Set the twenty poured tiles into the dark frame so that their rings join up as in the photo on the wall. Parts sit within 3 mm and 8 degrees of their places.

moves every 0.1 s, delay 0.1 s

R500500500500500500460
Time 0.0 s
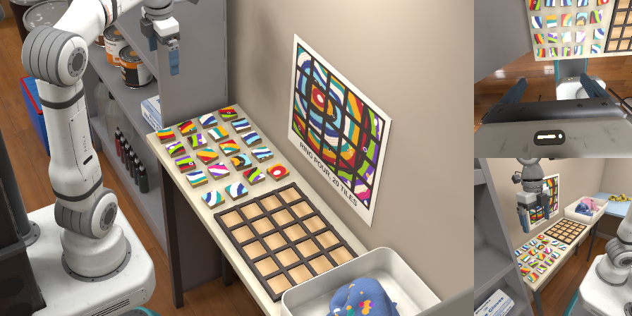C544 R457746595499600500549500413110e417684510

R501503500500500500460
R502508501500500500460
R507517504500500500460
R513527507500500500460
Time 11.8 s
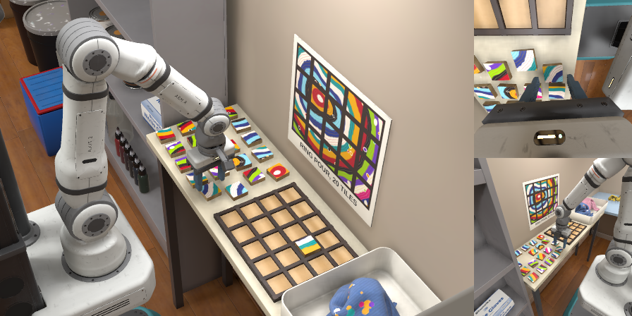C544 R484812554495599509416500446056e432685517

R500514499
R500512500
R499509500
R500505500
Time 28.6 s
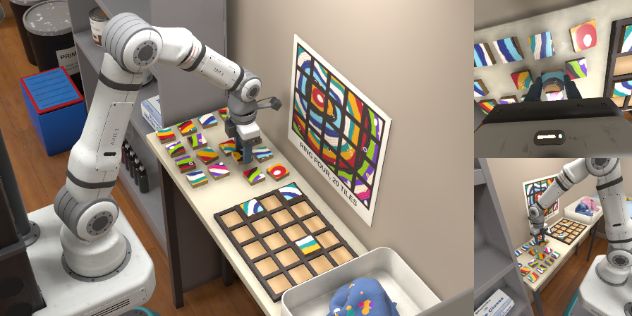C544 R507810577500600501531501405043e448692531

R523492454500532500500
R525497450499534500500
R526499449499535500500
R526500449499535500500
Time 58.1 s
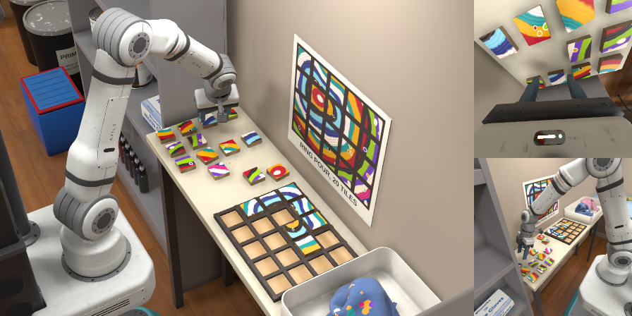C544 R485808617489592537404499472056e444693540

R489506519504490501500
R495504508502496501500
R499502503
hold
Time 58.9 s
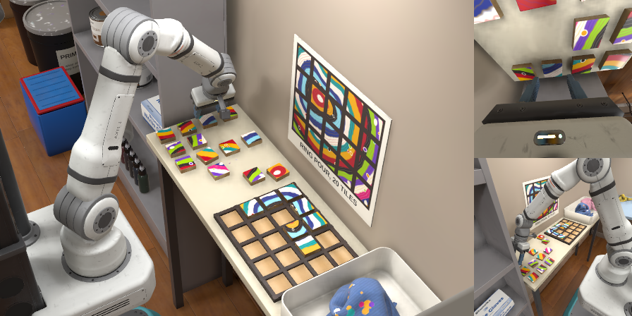C544 R481811625482590540409500459056e447696546

R500506500
R500512499
R500514499
R500513500
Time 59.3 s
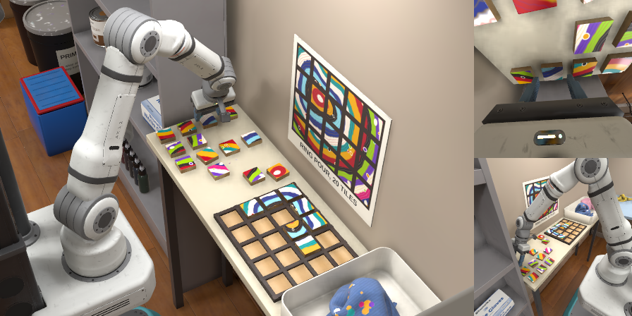C544 R481815625482590540409500459056e448698548

R500509500
R500506500
hold
hold
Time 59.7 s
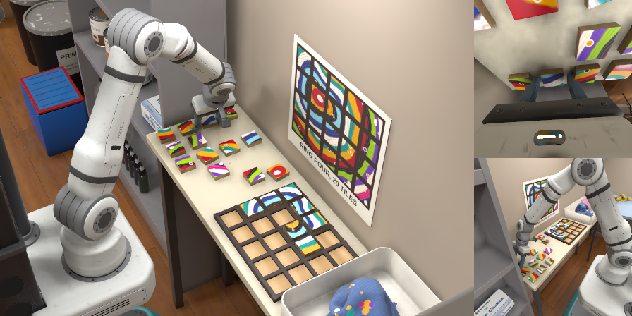C544 R481818625482590540409500459056e449699549

hold
R500500500500500500479
hold
hold
hold
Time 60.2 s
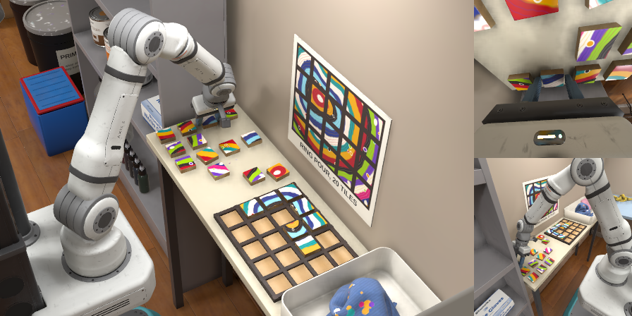C544 R481818625482590540409500459044e449699549

hold
hold
R500496500
R500490500500500500490
R501485497500499500500
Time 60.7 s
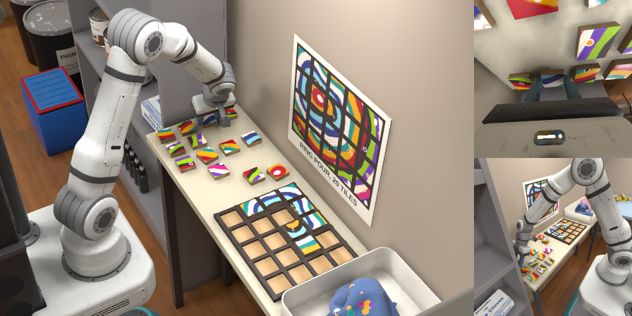C544 R481817625482590540409500459043e449699549

R502482493500498500500
R506482485500494500500
R511485472499488500500
R516489460499483500500
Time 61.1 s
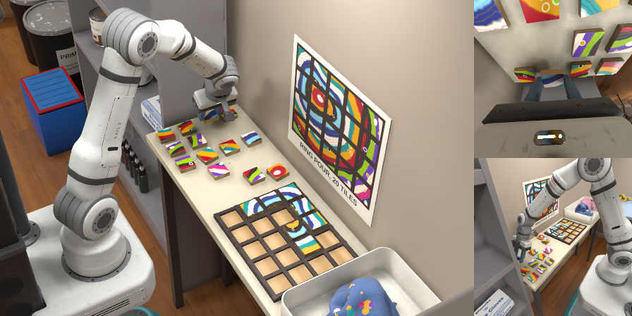C544 R483809620480590539412500453043e447696544

R519493452500480500500
R520497448500478500500
R521499446499477501500
R521500446499477501500
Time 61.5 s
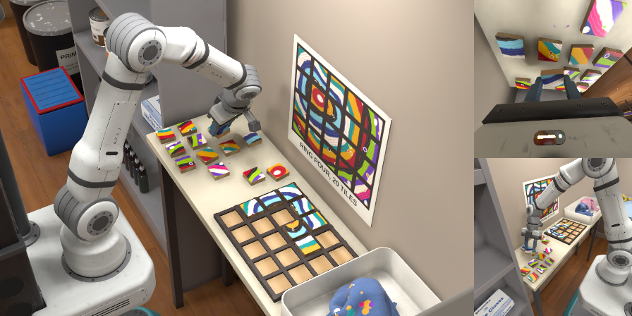C544 R492807596468590530433500426043e452694535

R521501446499477500500
R521501446499477500500
R522500446499477500500
R522500446499477500500
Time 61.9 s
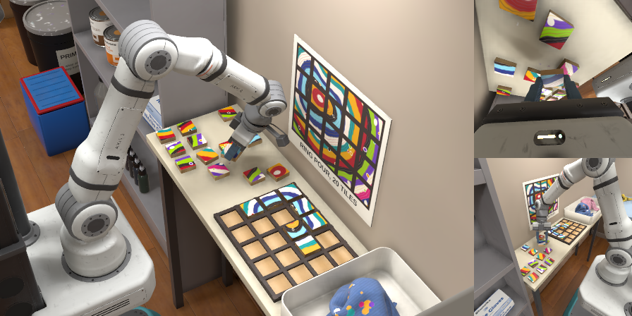C544 R501807573459590518461500408043e459696529

R521500446499477500500
R521500446499477500500
R521501446500477500500
R522501446500477500500
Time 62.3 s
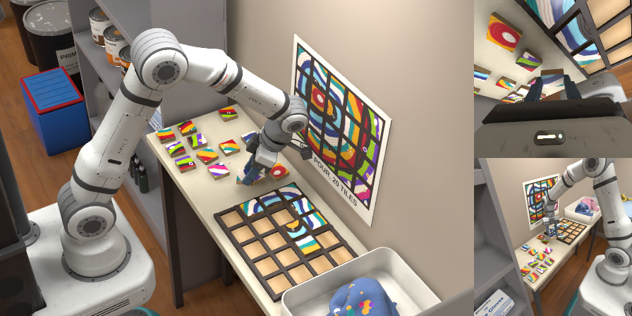C544 R508807552456590505489500401043e463697525

R522500446499477500500
R522500447499477499500
R521502447499477499500
R520504450499479500500
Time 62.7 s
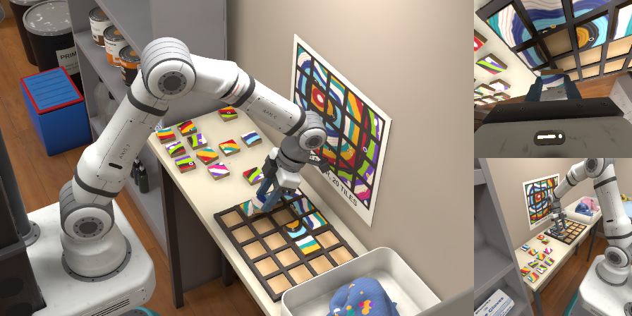C544 R517807529457590491523501403043e467698520

R517505457499481500500
R513505469499486500500
R508505482500492500500
R504504492500496500500
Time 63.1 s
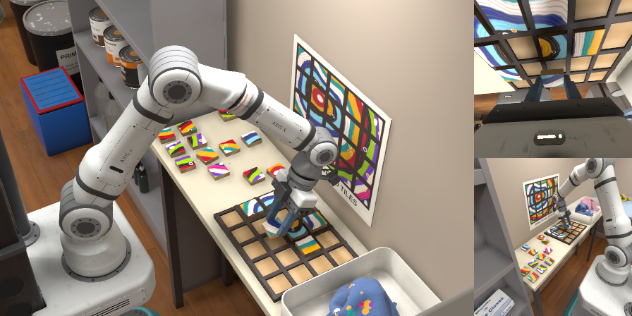C544 R523809513460590481545501411043e471700515

hold
hold
hold
R500506499500500499500
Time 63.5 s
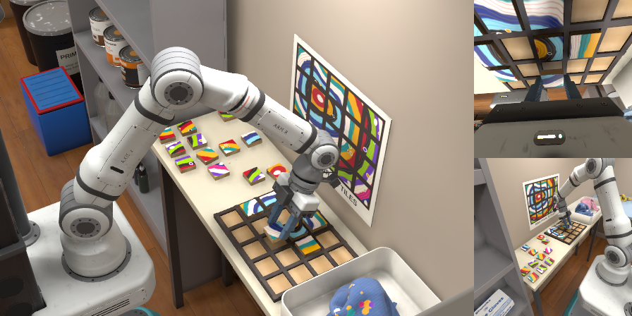C544 R524810512461590480547501412043e472701515

R499511499
R499513499
R500511500
R500508500
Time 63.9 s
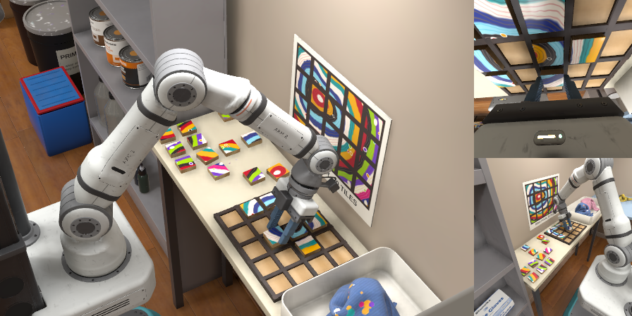C544 R524814512461590480547500412043e474702515

R500505500
hold
R500501500500500499500
hold
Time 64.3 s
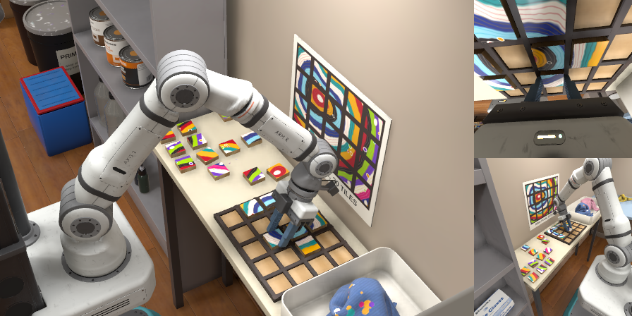C544 R524816512461590480547500412043e475703515

hold
R500500500500500500513
hold
hold
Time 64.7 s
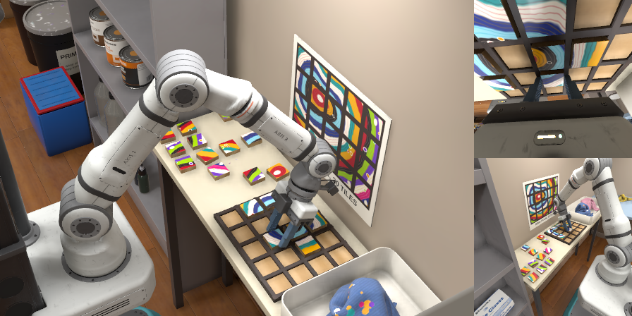C544 R524816512462590480547500412050e474702515

hold
R500499500
R500495500
R500490501
R500486504501499499500
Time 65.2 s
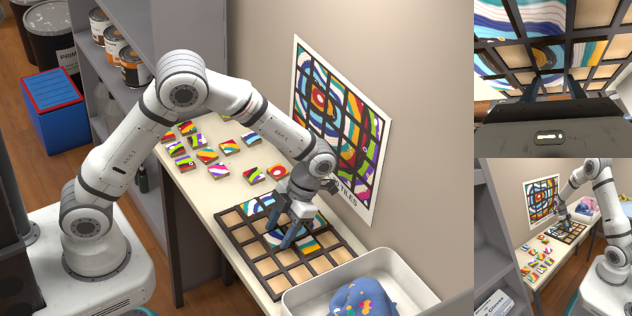C544 R524815512462590480547500412056e474702515

R501485510502499498500
R501486524504498494500
R502489538505498491500
R503492549507497488500
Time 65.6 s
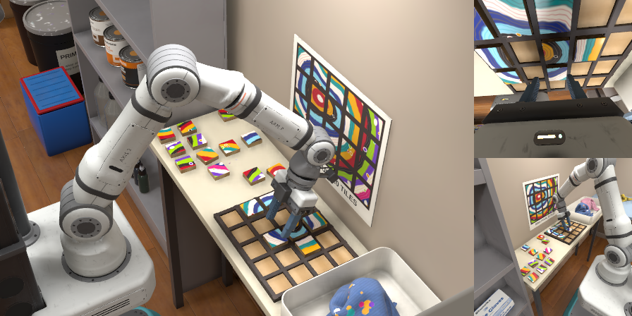C544 R524809517467593482548501413056e469699516

R504496555509496486500
R503498558510496485500
R503499559510496486500
R504502558510496486500
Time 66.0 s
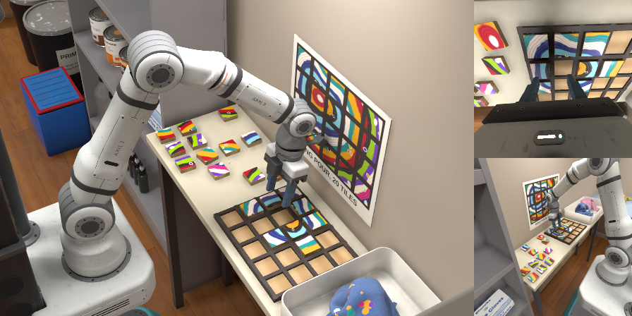C544 R526807543489599493554500416056e459694523

R504504557510496486500
R503507551509497488500
R503509542508497490500
R502508527506498494500
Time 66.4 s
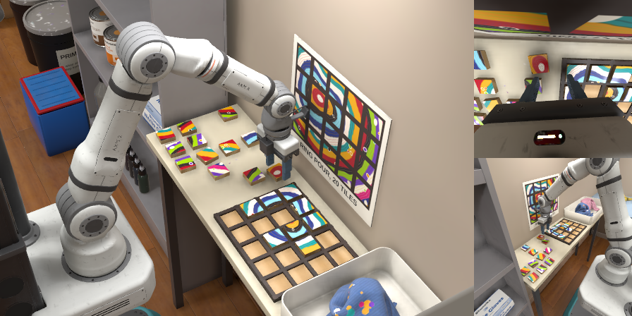C544 R528809564506600504558500418056e456694528

R501506513503499497500
R501503505502500498500
hold
R500500500
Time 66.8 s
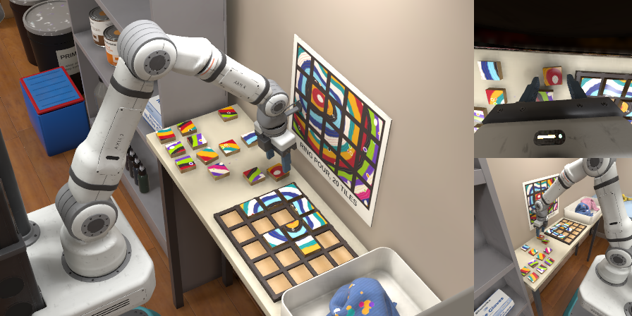C544 R528811571512599509559500419056e456695530

hold
R500501500
R500506500
R500513500
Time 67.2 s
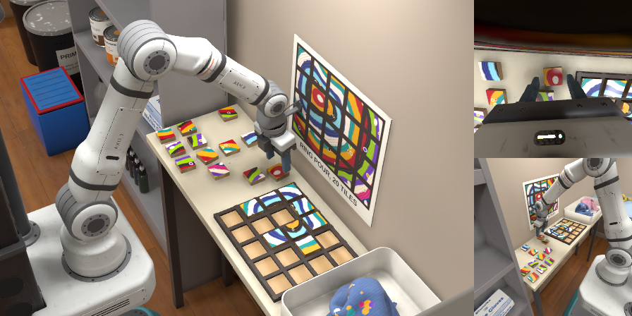C544 R528811571513599510559500419056e456695530

R500515499
R500513499
R500509500
R500505500
